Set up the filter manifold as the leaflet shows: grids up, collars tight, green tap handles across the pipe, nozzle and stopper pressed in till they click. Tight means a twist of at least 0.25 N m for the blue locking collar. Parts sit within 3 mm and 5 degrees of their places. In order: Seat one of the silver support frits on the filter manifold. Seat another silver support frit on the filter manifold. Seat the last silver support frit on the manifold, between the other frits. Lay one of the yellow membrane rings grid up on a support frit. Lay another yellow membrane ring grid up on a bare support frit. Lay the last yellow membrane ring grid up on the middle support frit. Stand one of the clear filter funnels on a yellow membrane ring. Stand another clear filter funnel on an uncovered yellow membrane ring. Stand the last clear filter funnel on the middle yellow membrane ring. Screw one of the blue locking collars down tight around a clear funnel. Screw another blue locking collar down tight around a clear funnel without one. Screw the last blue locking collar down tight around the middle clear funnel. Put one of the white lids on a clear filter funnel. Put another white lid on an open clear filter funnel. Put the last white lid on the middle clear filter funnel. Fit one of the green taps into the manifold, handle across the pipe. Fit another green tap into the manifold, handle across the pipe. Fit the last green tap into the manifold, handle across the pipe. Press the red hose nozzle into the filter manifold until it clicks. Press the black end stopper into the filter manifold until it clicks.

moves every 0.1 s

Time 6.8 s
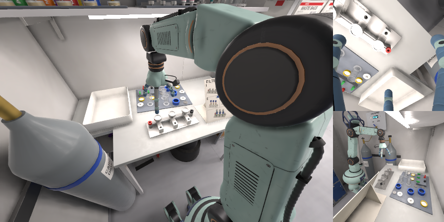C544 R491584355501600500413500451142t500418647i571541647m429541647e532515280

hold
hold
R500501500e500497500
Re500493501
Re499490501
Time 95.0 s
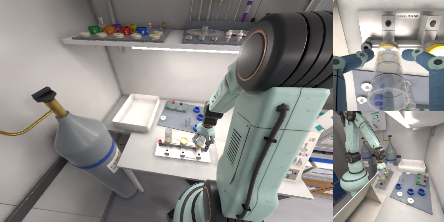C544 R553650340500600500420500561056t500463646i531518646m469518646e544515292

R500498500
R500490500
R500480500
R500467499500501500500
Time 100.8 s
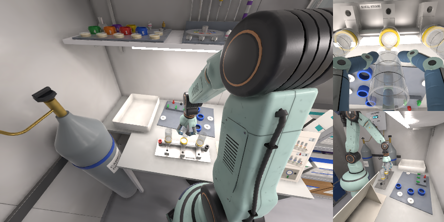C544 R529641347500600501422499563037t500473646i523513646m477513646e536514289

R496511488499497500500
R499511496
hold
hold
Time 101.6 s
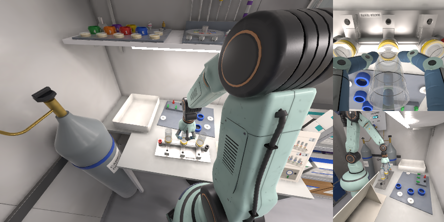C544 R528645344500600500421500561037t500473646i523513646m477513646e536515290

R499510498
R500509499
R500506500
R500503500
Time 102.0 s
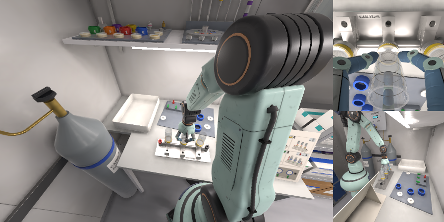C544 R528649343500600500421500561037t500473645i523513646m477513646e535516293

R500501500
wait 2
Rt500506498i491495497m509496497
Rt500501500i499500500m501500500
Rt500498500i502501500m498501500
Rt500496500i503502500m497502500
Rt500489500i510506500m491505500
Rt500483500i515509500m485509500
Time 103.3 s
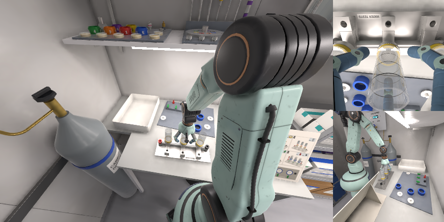C544 R528649343500600500421500561072t500456646i538522646m462522646e535516294

R500495500
R500485500
R500471501500498500500
R501458501500496500500
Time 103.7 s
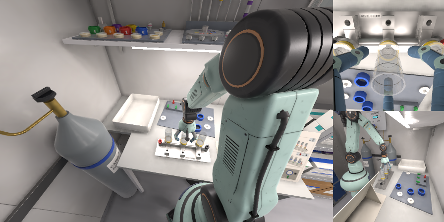C544 R528643343500600500420500560073t500455647i539522646m462522646e536514288

R503454506500494500500
R507459515500492500500
R512475527499490500500
R517495540499489500500
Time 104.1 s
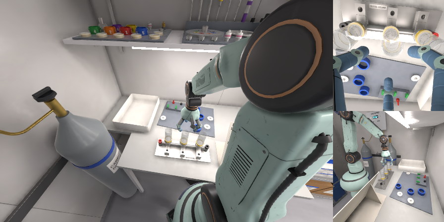C544 R531626350500600501414500550073t500455647i539522646m462522646e538512281

R521510549499488500500
R524518552500487499500
R525522552501486499500
R525525553501485500500
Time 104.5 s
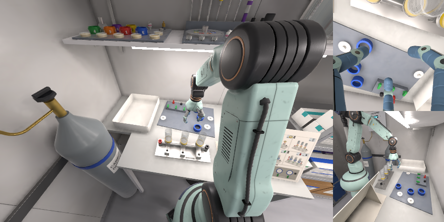C544 R541632371500600499405500532073t500455647i539522646m462522646e540519302

R524525553501486500500
R524526554501485499500
R524526553501485499500
R524526552502486500500
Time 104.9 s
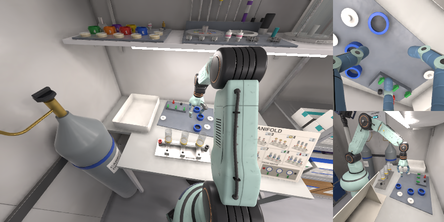C544 R552643394500600498401500510073t500455647i539522646m462522646e545534323

R523526552502487500500
R524526553501487500500
R523526551501488500500
R522525549502490500500
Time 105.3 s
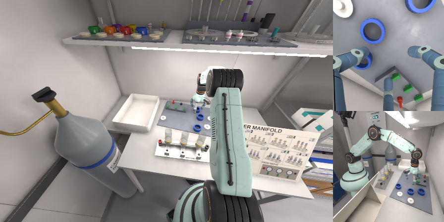C544 R562653417499600498400499491073t500455647i539522646m462522646e551555340

R520524544502491500500
R516522537501493499500
R512520527501496499500
R507517517
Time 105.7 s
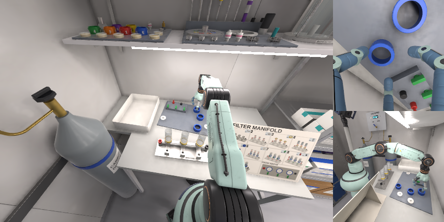C544 R569662433500600499402500481073t500455647i539522646m462522646e556581350

R504511509
R501505503501500500500
hold
hold
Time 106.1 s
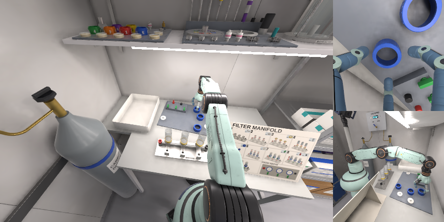C544 R570665435500600499402500481073t500455647i539522646m462522646e556587351

hold
R500509503501497500500
R500517504502495500500
R500519502501496500500
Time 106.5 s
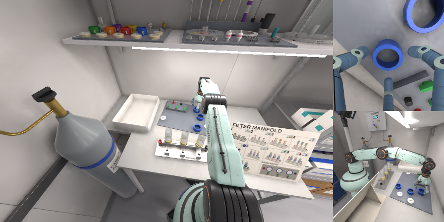C544 R570669436500600501403500477073t500455647i539522646m462522646e557589352

R500515501
R500509501
hold
hold
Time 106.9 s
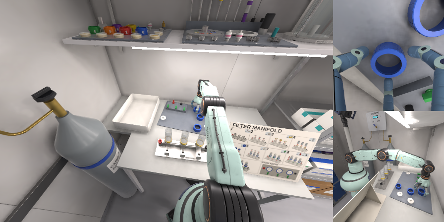C544 R570673436500600501403500475073t500455647i539522646m462522646e557592352

hold
Rt500512500i490495501m510494501
hold
Rt500512500i490494500m510494500
Rt500503499i496497499m504498499
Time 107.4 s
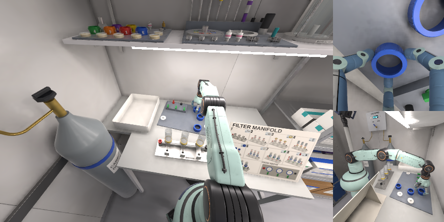C544 R570673436500600501403500475056t500465647i532519647m469517647e557592352

Rt500516494i480488491m519489491
Rt500528487i465480480m534481481
R499495498t500533483i460477474m539478475
R496487494t500533484i461476475
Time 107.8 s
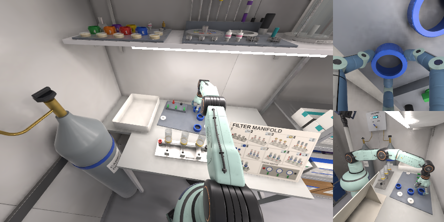C544 R570672436500600501403500475052t500467646i530519646m471516646e556591352

R489480486500497500500
R480474475500492500500t500531485
R473471464500487500500i462474475
R468470457500483499500
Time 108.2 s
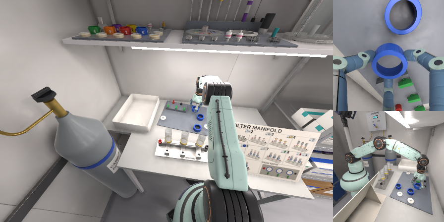C544 R562662426500600502406500465052t500467646i530519646m471517646e551566345

R467472455499480499500
R466471454499478500500
R466472454499476500500
R465472454498474500500
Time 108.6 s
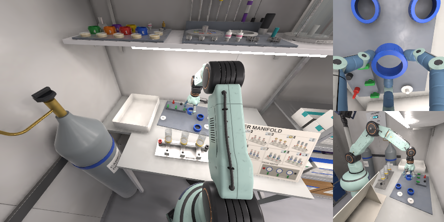C544 R547649406500600503423502436052t500467646i530519646m471517646e543542330

R466472455498473500500
R466472455499472500500
R466472455499472500500
R465472454498472500500
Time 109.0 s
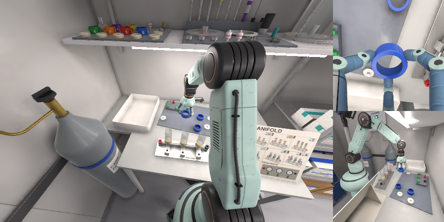C544 R533637386500600502455502411052t500467646i530519646m471517646e537526313

R465472454498473500500
R465474454499475500500
R465477454499476500500
R465481455498478500500
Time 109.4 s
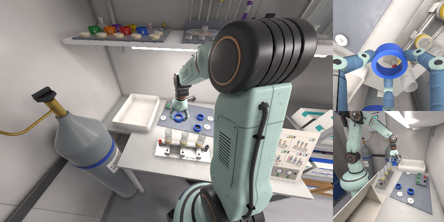C544 R517626365500600502492502400052t500467646i530519646m471517646e533516294

R468487459498482500500
R473495465499485500500i462473474m539479475
R479502473499490500500
R486508483
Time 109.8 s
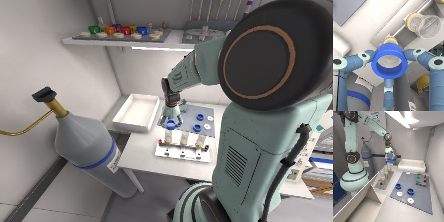C544 R506624349500600501515501401052t500467646i530518646m472517645e533513283

R493508492499499501500
hold
hold
hold
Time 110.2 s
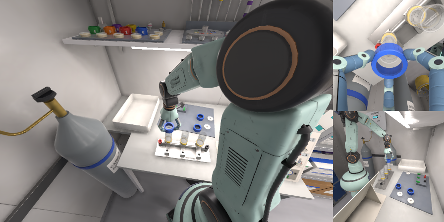C544 R504626347500600500515500401052t500467646i531518646m472517645e533513283

R499506500
R499512499m537479476
R499516500
R500517500
